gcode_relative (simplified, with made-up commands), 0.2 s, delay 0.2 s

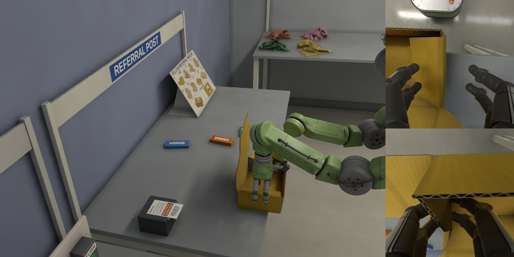R 508 -105 831, 42 1 -91, -3 100 0, 0, tips 17 -7 146, 18 6 146, -18 6 145, -18 -6 145. L 498 136 898, 0 -1 -100, -3 100 -1, 83, tips 19 39 147, 18 -60 147, -18 -60 146, -18 38 147. Base. Camera 394 1184 1763, 28 -83 -49, -96 -29 -6

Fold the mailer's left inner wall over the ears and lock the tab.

T1 M100 (middle) 0.0 -0.9 -1.0
T2 G91 G1 X-4.1 Y-12.4 Z-7.8 A-6.5 B-0.2 C0.0 S72.2
T2 M100 (thumb) 0.0 -1.3 0.0
T2 M100 (index) 0.0 -0.8 -0.2
T2 M100 (middle) 0.0 1.1 -0.5
T2 M100 (ring) 0.0 -1.9 0.1
